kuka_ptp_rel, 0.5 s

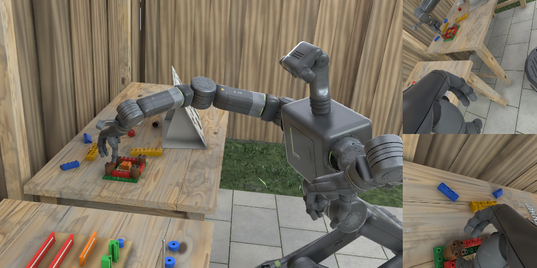R joints 118 19 -112 49 72 -84 93, 744 -278 79, 1 -1 -100, 47 -88 2, 41, tips 15 18 124, 24 74 125, 6 74 125, -10 42 59, -22 41 53. L joints 58 117 -27 106 148 -85 -64, 329 421 226, 1 0 -100, -36 93 0, 28, tips 15 -25 124, 24 -68 125, 6 -68 125, -10 -40 66, -21 -39 60. Torso joints 118. Base. Camera 845 1054 724, -29 -88 -38, -95 29 6

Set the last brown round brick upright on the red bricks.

R: PTP_REL {A1 10.62, A2 2.18, A3 3.10, A4 2.30, A5 3.24, A6 -5.22, A7 -11.62}
R: GRIP(43.8)
R: SET_middle({middle_x 0.0, middle_y 0.7, middle_z 1.0})
R: SET_ring({ring_x 0.1, ring_y -1.0, ring_z 4.8})
R: SET_little({little_x 0.6, little_y -1.3, little_z 4.8})
L: PTP_REL {A1 25.18, A2 12.88, A3 -6.96, A4 12.06, A5 4.50, A6 -6.06, A7 15.64}
L: GRIP(27.9)
